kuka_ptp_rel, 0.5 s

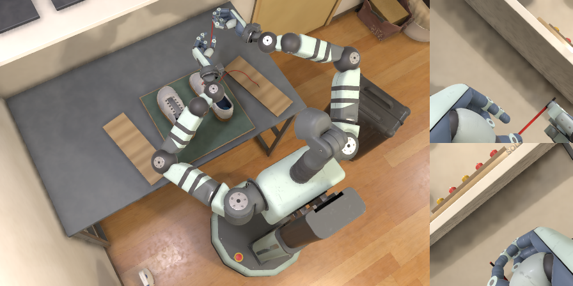R joints 119 36 89 95 26 25 27, 628 -15 1252, 41 91 0, 91 -41 0, 0, tips 14 36 91, 16 45 92, 6 38 53, -8 36 47. L joints 80 30 124 109 20 58 -5, 609 6 1197, 57 -81 12, -82 -57 0, 9, tips 13 -24 105, 13 -55 106, 5 -37 62, -8 -34 55. Torso joints 641. Base. Camera -35 455 2260, 26 -23 -94, -52 -85 6

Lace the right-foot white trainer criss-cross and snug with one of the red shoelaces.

R: PTP_REL {A1 -0.25, A2 0.23, A3 -0.20, A4 0.31, A5 -0.41, A6 0.18, A7 -0.18}
L: PTP_REL {A1 0.17, A2 -0.55, A3 -0.09, A4 -0.49, A5 -0.01, A6 0.17, A7 -0.04}
L: GRIP(8.7)
